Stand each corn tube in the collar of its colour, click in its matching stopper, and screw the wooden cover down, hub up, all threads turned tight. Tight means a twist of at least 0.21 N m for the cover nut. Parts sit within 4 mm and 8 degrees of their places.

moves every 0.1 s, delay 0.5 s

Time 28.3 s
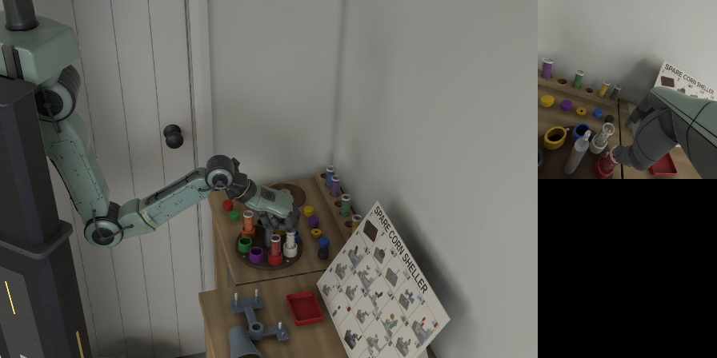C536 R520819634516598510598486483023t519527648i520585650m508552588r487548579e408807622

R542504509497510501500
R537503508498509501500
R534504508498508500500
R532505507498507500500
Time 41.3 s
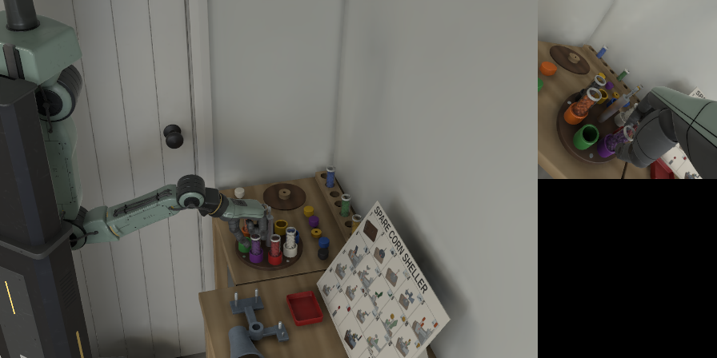C536 R496832634524597495590479539020t519529649i520583650m508553578r487551570e376810618

R540490519500494500500
R544500523500493500500m500500502
R544503525501492500500m500500502
R542504527501492500500
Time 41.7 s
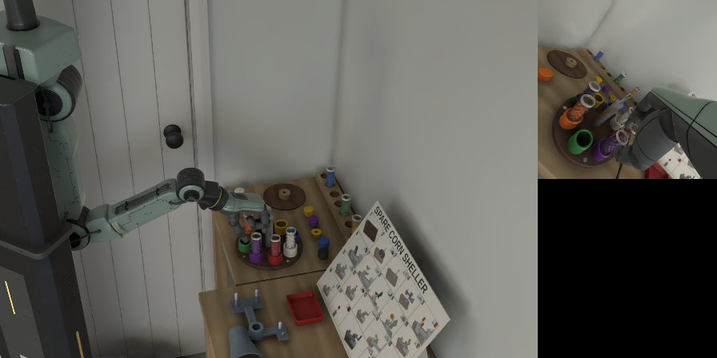C536 R498823635525597495590479539022t519527649i520584650m508553585r487548578e384810619

R541504528500493499500
R541504530500493499500
R540504531501492499500
R539504532501492499500
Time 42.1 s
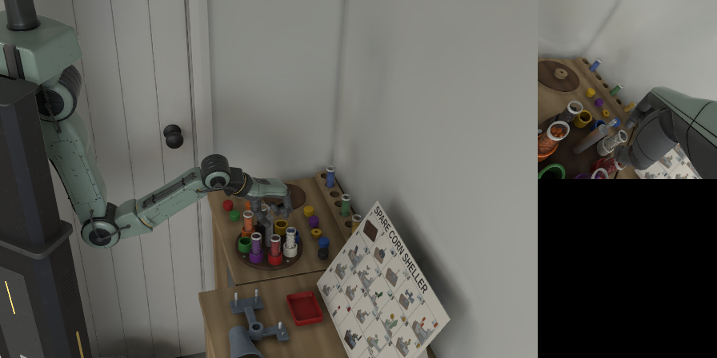C536 R516820644524597498585480548022t519527649i520584650m508553588r487548580e404808621

R539504532500493499500
R538503532500493499500
R538503531501493499500
R536504529501493499500
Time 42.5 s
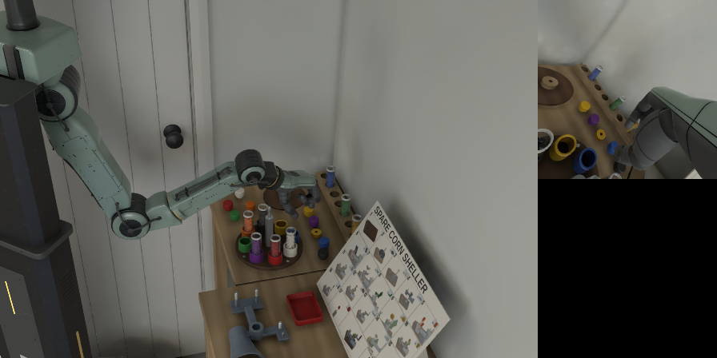C536 R534821657524597501579480558022t519527649i520584650m508553590r487549580e422802625

R528508523501494499500
R519509516
R509506508500499499500
hold
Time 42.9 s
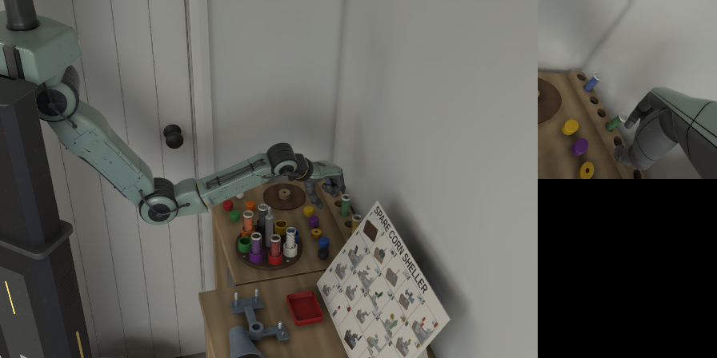C536 R551823672524597503572480566022t519527649i520584650m508553590r487549580e440791630

hold
hold
hold
R500502500
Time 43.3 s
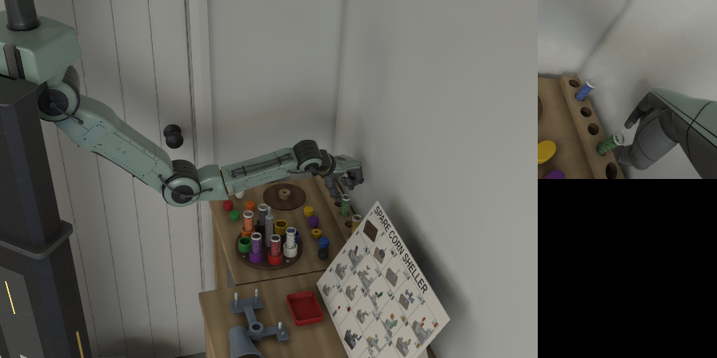C536 R563826681523597505567480571022t519528649i520584650m508553590r487549580e449783634

R501507500
R501513500t500502500i500499500
R501515500t500505500i500496500
R500514500t500505500
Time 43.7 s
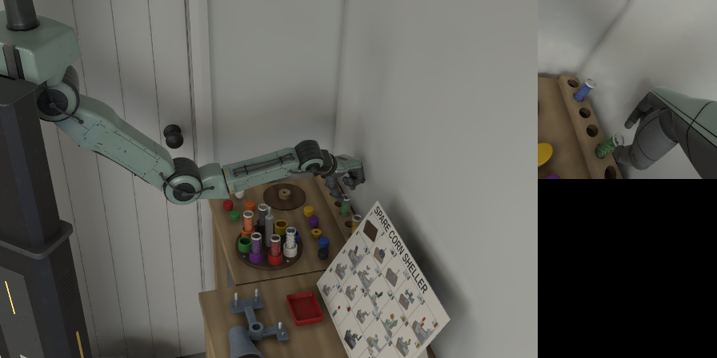C536 R563826681524597505567479571022t519528649i520584650m508553590r487549580e449784634

R500509500t500505500i500495500
R499503500t500504500i500495500
Rt500504500i500495500
Rt500499500i500499500
